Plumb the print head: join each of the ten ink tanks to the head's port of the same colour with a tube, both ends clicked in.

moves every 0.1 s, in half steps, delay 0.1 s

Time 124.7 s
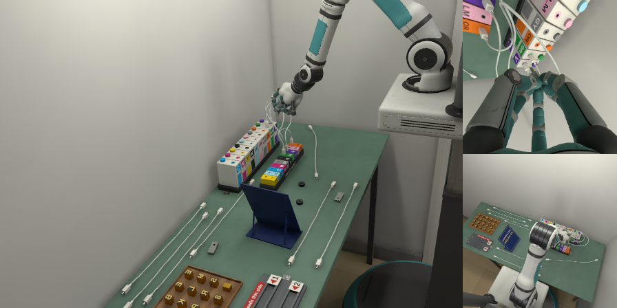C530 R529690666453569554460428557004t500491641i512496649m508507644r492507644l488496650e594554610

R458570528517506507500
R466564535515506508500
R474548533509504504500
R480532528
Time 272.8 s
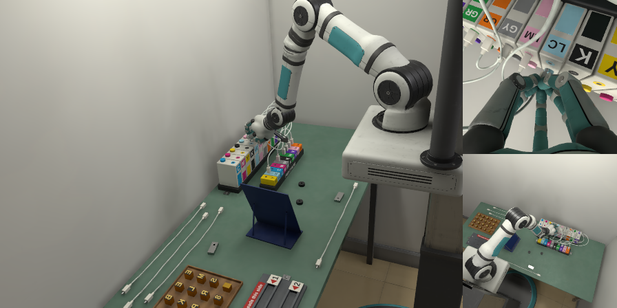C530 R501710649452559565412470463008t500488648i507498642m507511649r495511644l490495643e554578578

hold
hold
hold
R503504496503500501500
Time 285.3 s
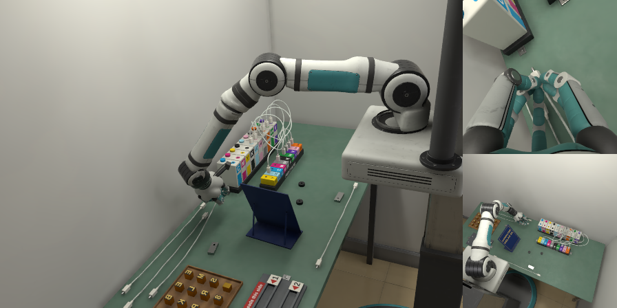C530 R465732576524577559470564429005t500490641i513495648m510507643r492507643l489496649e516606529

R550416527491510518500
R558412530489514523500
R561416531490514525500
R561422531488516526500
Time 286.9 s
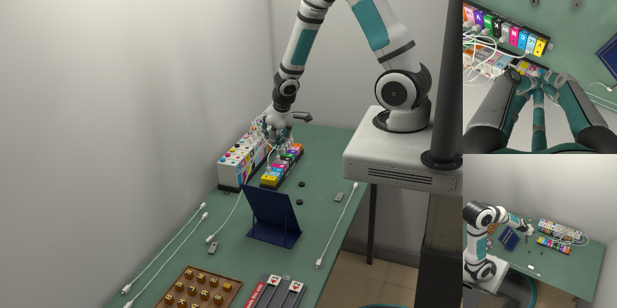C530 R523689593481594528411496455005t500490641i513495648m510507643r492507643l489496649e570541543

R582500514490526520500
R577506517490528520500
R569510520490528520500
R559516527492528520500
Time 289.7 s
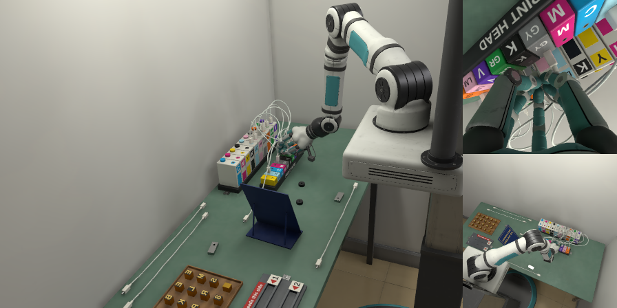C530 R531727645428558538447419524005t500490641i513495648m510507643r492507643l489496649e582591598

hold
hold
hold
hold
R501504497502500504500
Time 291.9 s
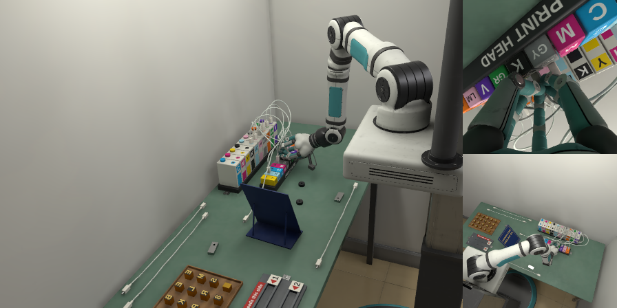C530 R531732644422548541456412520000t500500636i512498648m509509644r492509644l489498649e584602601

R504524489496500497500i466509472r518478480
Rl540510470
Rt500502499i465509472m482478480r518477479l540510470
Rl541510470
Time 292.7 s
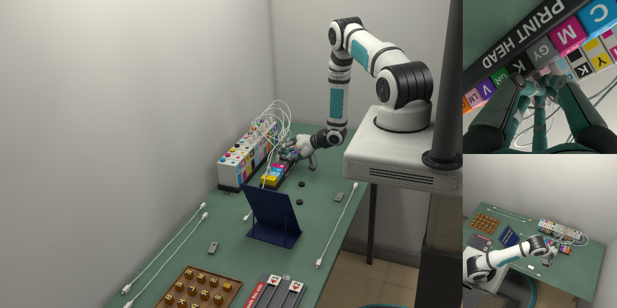C530 R532733644422547541457412519002t500501636i512499648m509510645r493510645l490500651e584603601

hold
R498518490496500491500t500502499i463508471m481476479r518475478l544510468
R495508494492500484500
R494506496490498485500m480476478
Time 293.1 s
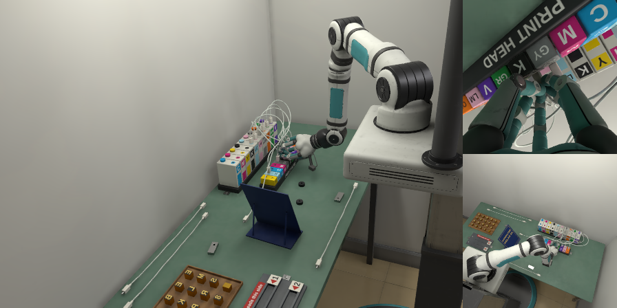C530 R532733644422547542457412520003t500502636i513500648m509510645r493510645l490500651e584602601

Rt500503498i462510469r518475477l544511467
hold
R500500500500500500500m480477478
hold
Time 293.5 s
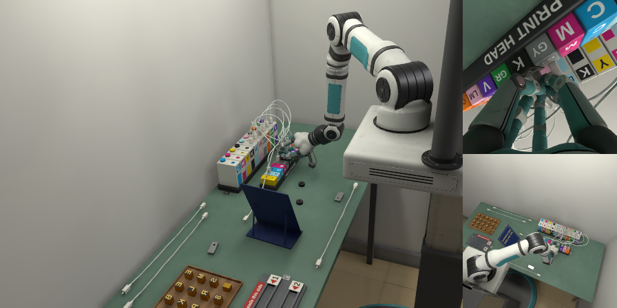C530 R532732644425553540451416522000t500501637i513498649m510509645r494509645l490499651e583599600

Rt500505497
Rt500505497l544513467
R499502498i461512469
Rl544513466
Ri460512469
R497500499t500504498i462511472m481479480r517478479l542513469
R492496502499500494500t500497502i475507483m487488489r510487488l527508482
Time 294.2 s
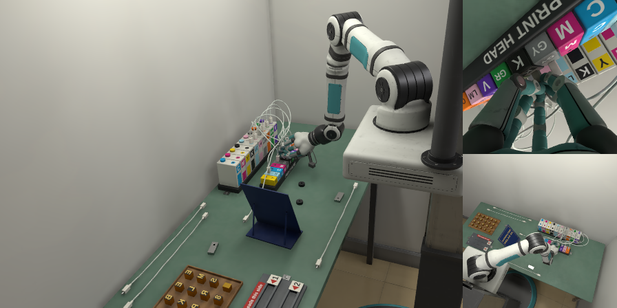C530 R532732645425553540452415522000t500500638i512497650m509507645r494508645l490498652e583599600

R492490502498498490500t500486507i495501493m497501498r501500498l504501493
R503484496t500481509i505498497m502508502r496507502l490496497
R522474485t500486509i500501496m499505502r499505502l496499494
R543464475t500487506i503500497m501508503r497507502l494499494
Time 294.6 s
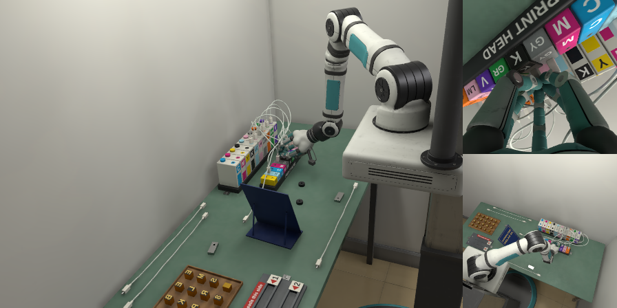C530 R532730644427557538448418523010t500488644i514495647m509510645r492510645l487495649e582595599

R545464474t500493502i506498500m503506502r496506501l494498498
R526480485t500494500i507498501m504505501l494498501
Rm503503500
hold
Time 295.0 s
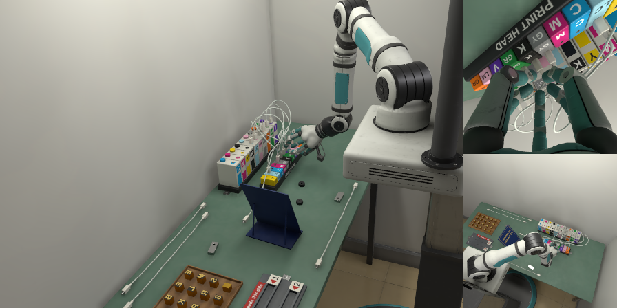C530 R539724640427557539448418523025t500478647i519494646m512517647r488517647l480494646e588588598

hold
R500470496499504498500
R499438494497508495500
R497414493496514491500
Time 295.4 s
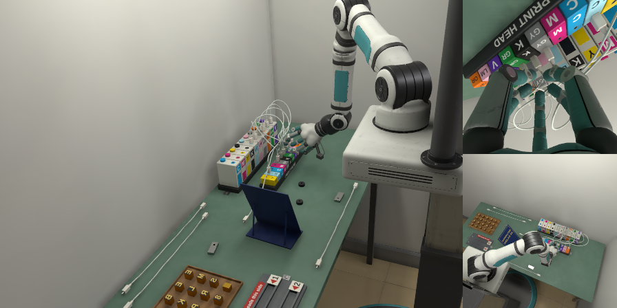C530 R539720640429558540448419525027t500478647i521493647m513517647r487517647l480493647e588586597

R497404493495520489500
R495400494494524487500
R494398492495528489500
R494398492494530492500
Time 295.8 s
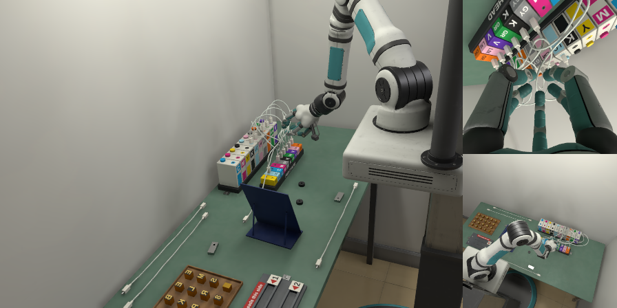C530 R538699640441565548446424537027t500478647i521493647m513517647r487517647l480493647e584564583

R494400492494530496500
R493402490493530499500
R491404486490530502500
R479412475487530506500
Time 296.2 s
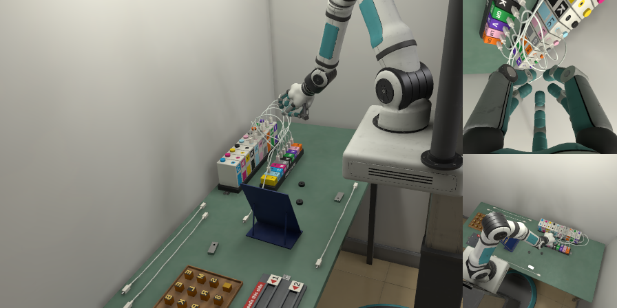C530 R537677638455570556454428553027t500478647i521493647m513517647r487517647l480493647e584545562

R468422460485526505500
R454442445483514501500
R444462434480502496500
R436480426479494488500
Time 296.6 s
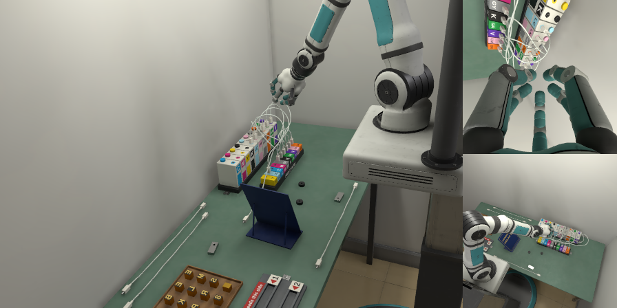C530 R529663627462576553465435567027t500478647i521493647m513517647r487517647l480493647e587536542

R432494422477488484500
R432504422475490485500
R436508426474496488500
R447516439472504493500
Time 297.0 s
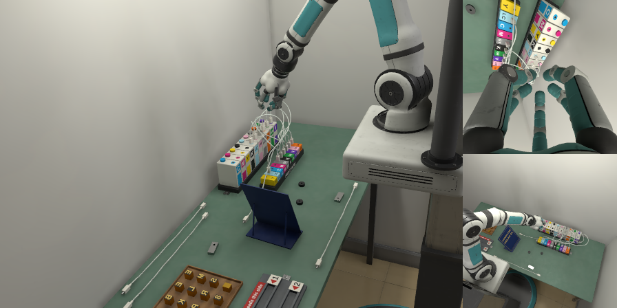C530 R514662610468587537455452575028t500478647i521493647m513517647r487517647l480493647e585534536

R457524452470512497500
R467530463470516497500
R473534471471516496500
R478536477471516496500
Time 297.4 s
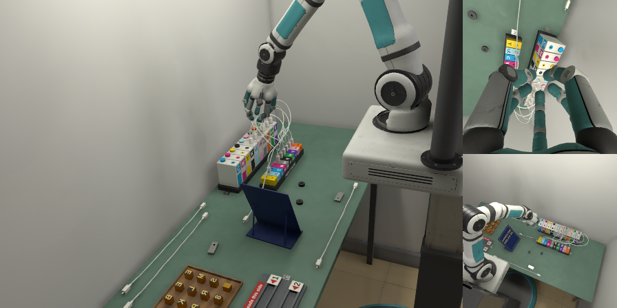C530 R505668599475595519462472588028t500478647i521493647m513517647r487517647l480493647e578537538

R484538481473518495500
R489542485473518495500
R491544486473518495500
R493544490473520495500
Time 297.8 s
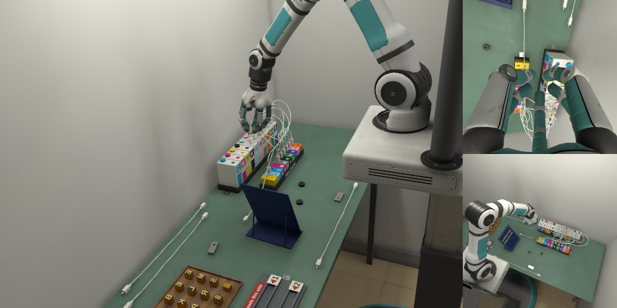C530 R501676595480598504472490595028t500478647i521493647m513517647r487517647l480493647e569542545

R495542494473520495500
R496544495473520495500
R495546494475520494500
R494546492476520496500
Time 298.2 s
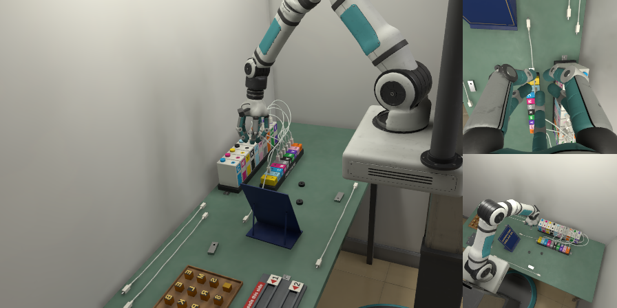C530 R499687592484597484489514598028t500478647i521493647m513517647r487517647l480493647e562550554

R495544494474520497500
R497546493474520497500
R496548491474520497500
R494550492473518495500
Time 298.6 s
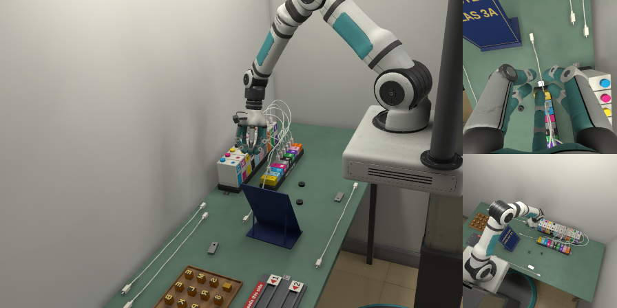C530 R498698590483593468505533594028t500478647i521493647m513517647r487517647l480493647e556560562

R495550494474518497500
R496552491472520498500
R495554489472520498500
R494558487472518498500
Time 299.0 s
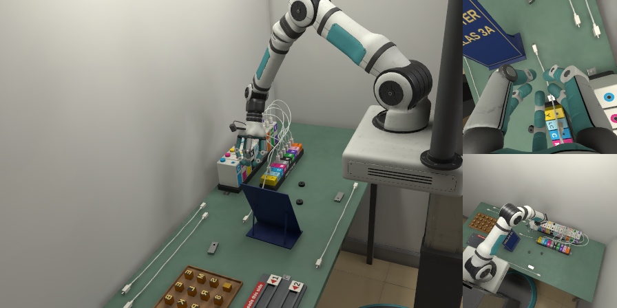C530 R496708588481586453518550585028t500478647i521493647m513517647r487517647l480493647e551573571

R494560487475516499500
R493558486484512499500
R495554485493506499500
R498532487
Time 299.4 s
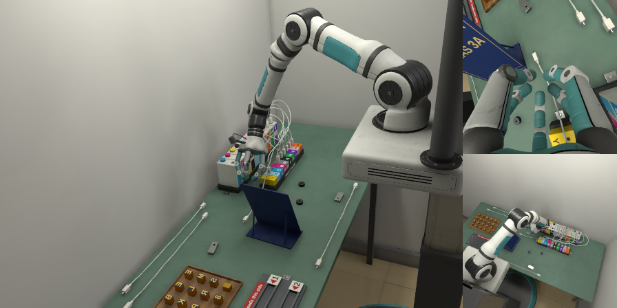C530 R494722585476577441529564571028t500478647i521493647m513517647r487517647l480493647e548588578

R502508495501500502500
R502498499
hold
hold
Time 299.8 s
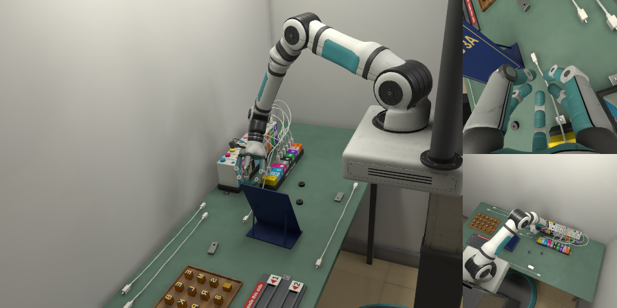C530 R494725584476577441529564571028t500478647i521493647m513517647r487517647l480493647e546592579

hold
hold
R503498501
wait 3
R499516479500504500500
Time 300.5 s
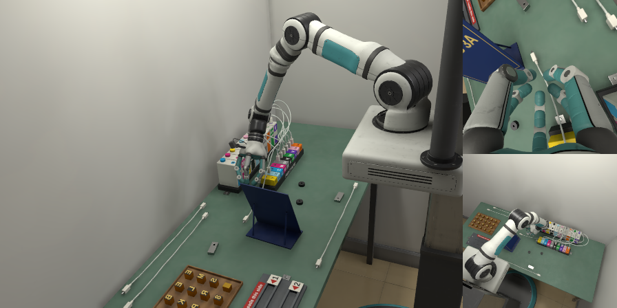C530 R494725584476577441529564571028t500478647i521493647m513517647r487517647l480493647e546592579

R494534459500508500500
R493540448500510500500
R492538451500510500500
R493540452500510500500
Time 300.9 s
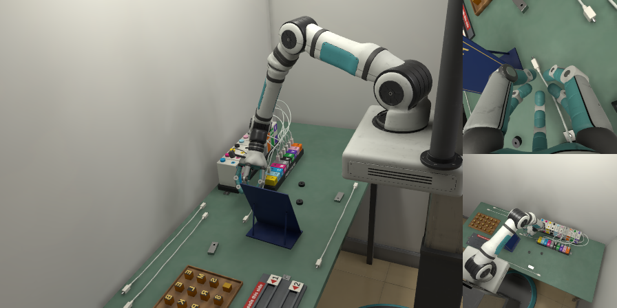C530 R492733575473577442533564569028t500478647i521493647m513517647r487517647l480493647e544594577

R493540452500510500500
R493540452500510500500
R494540454500508500500
R496540469
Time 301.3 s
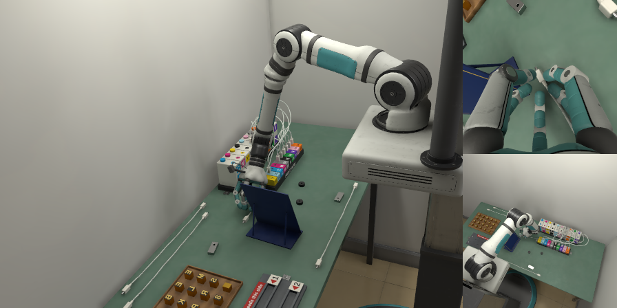C530 R490742565469577444539564567028t500478647i521493647m513517647r487517647l480493647e539599574

R498542486501502502500
R499536498
R501532497m502505502r499506502
R502528495m503511505r497511504
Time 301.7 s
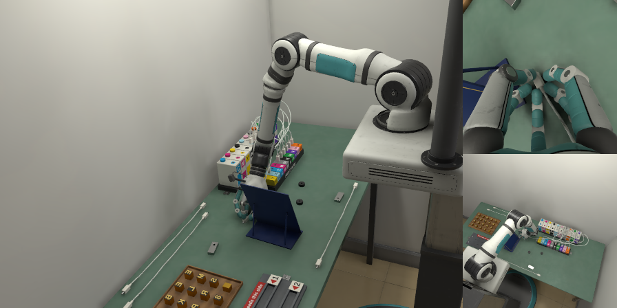C530 R489749563467577445539564566017t500478647i521493647m510507642r488507642l480493647e537605573

Rt500502500i498500500m502511506r501511505l502501500
R500524491t500506500i495501500m499508506r503509506l505502500
Rm499508506r503509506
R499522489t500501499i495502499m498507505r504508505l506503499
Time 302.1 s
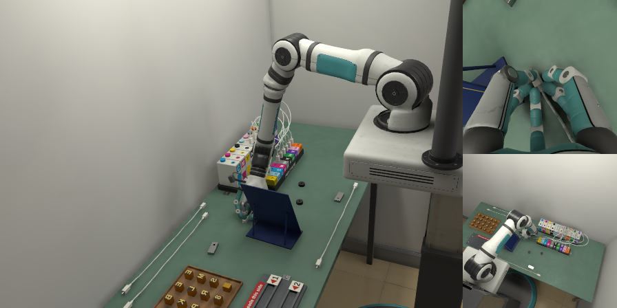C530 R489749563468578446540563567012t500480647i519493647m510503641r488503642l481493648e536605573

Rt500500499i494503499m501511505r501512505l507504499
Rl508504499
Ri494503499l508505498
Ri493504499l509505498
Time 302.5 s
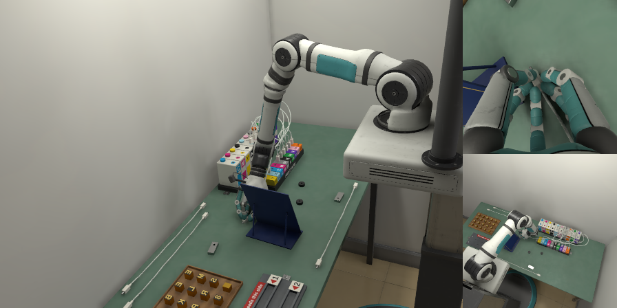C530 R489749563467577446539563567012t500478647i516493648m509503642r489502642l483492649e537606574

Ri492504498l510506497
Ri492505498l510506497
Ri491505498l509507499
Ri490506500l505506497
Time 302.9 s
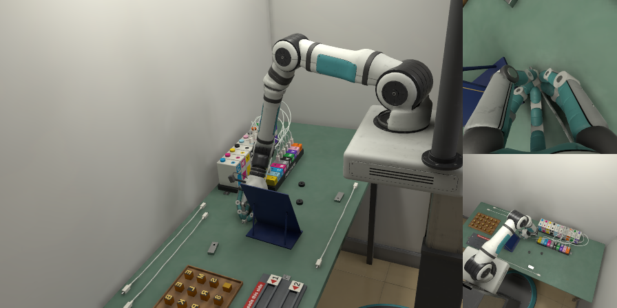C530 R489749563467577446539563567012t500479647i514493649m508503642r489503642l486491650e536606574

Rt500502499i490506499m501509504r501510504l507507495
Rt500507497i487508491m497503501r505504501l515509491
Rt500512495i481511484m493497497r510498497l524512486
Rt500514493i476513479m490493493r513494493l529513481
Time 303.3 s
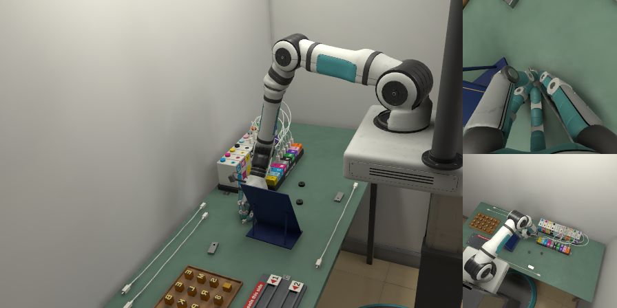C530 R489749563467577445539564566009t500482646i511492651m508504642r489503642l487492650e537606574

R500520491i476512481l529514482
R500508491t500511494i478511484m491495495r510496495l526513484
R500492491t500507497i482510488m493499498r508500498l521511488
R498468492t500506497i481509487m492497497r508498497l522511487
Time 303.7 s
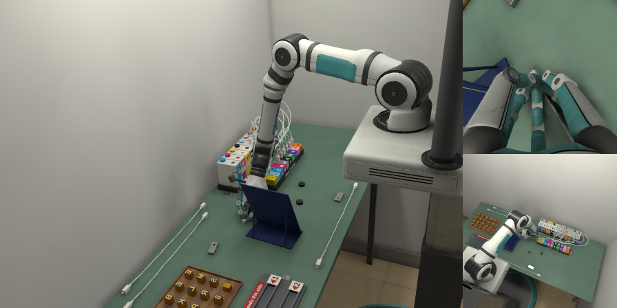C530 R489749563468577445539564566006t500486644i512494650m509505643r491505643l488494651e537606574

R500444496t500505498i479508486m491494495r508495495l524510487
R504432500t500505498i477508486m491492494r509493494l526510486
R504438500t500505497i476508484m490491492r510492492l528510484
R503464501t500505497i475508483m489490491r511490491l530511483
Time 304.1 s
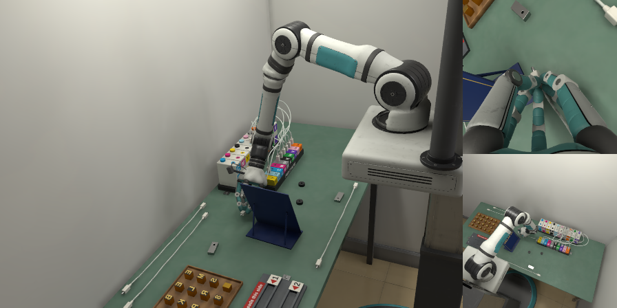C530 R489737562467577445539564566005t500490643i512496650m509507644r492507644l489496652e538596572

R500488500t500505497i473509482m488489490r511489491l531511482
hold
hold
hold
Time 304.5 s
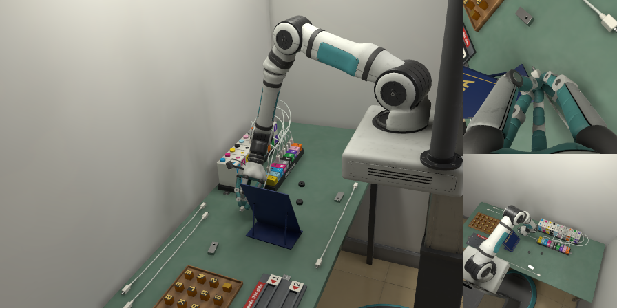C530 R489735562467577445539564566003t500493641i512496650m509507644r492507644l489496652e539592571

R504472503r511489490l531511481
R505446506504498500500
R506436508514490502500
R506438508521484503500
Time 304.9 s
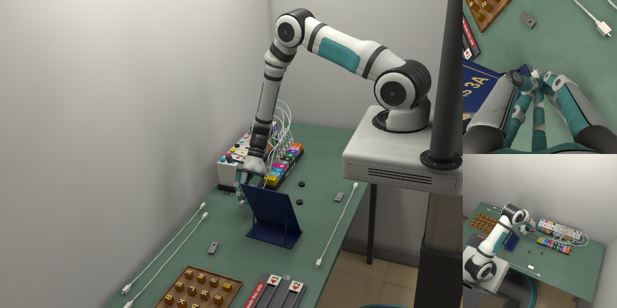C530 R489727563468578447538562569003t500493641i512496650m509507644r492507644l489496652e540586570

R504442509527482505500
R503444507527480505500
R505446506527482505500
R506448508527482505500
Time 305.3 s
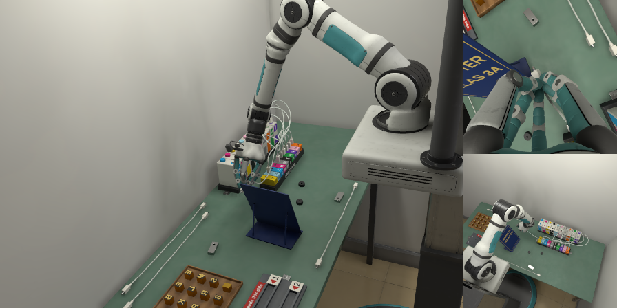C530 R490715565472587459525548584003t500493641i512496650m509507644r492507644l489496652e544571563

R507452510527482505500
R505452511527482505500
R506454513527482505500
R510456517527482505500
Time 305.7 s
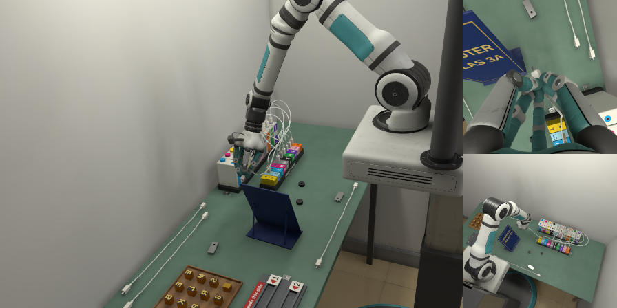C530 R491704568472593474511530595003t500493641i512496650m509507644r492507644l489496652e550559555

R512458521527484505500
R512460525528484507500
R513462527529484506500
R515464531529486504500
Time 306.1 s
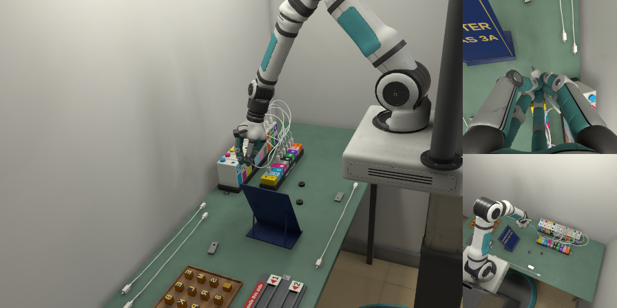C530 R493695573470595491497509600003t500493641i512496650m509507644r492507644l489496652e556551548

R517466536529486504500
R521470543531490505500
R525472552532496507500
R527474560532502507500
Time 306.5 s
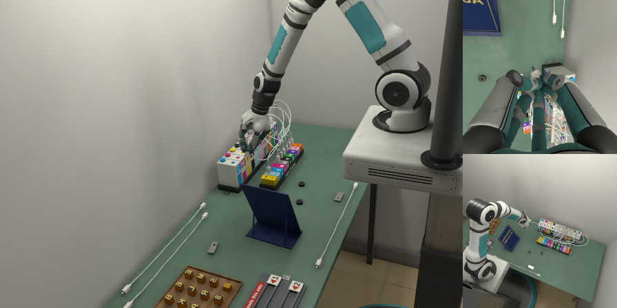C530 R497688582467594510489486598003t500493641i512496650m509507644r492507644l489496652e563545544

R531480569532506507500
R533484575534510506500
R533490578533508504500
R529492575532504502500
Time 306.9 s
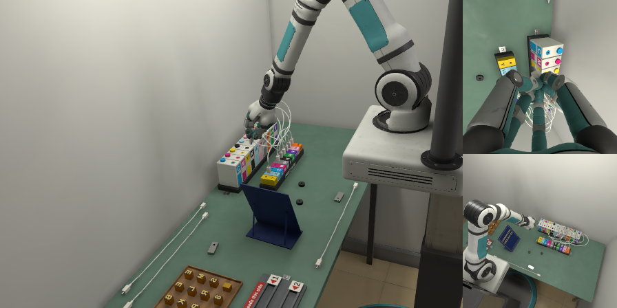C530 R502683599464587534494461592003t500493641i512496650m509507644r492507644l489496652e567542544

R525496570531498501500
R521500567532492498500
R511508566531490494500
R501516562530486493500
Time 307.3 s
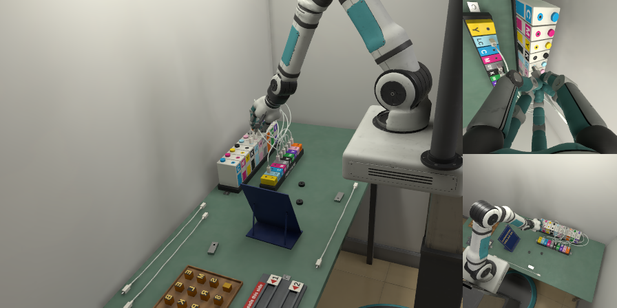C530 R507683615463576552491441580003t500493641i512496650m509507644r492507644l489496652e567545549

R488528559528484493500
R482542551528482493500
R482558542526480494500
R483572535523478493500
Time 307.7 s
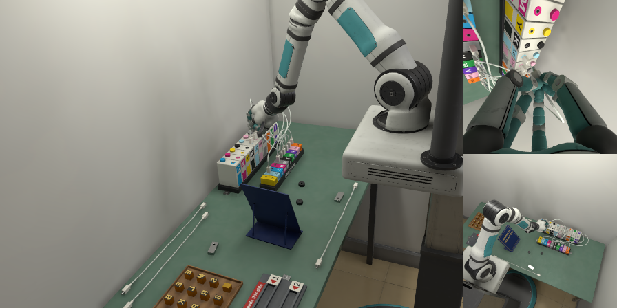C530 R503691628459566563478426564003t500493641i512496650m509507644r492507644l489496652e560554558

R480574536522480494500
R475568541521484497500
R475552536513490498500
R481534529
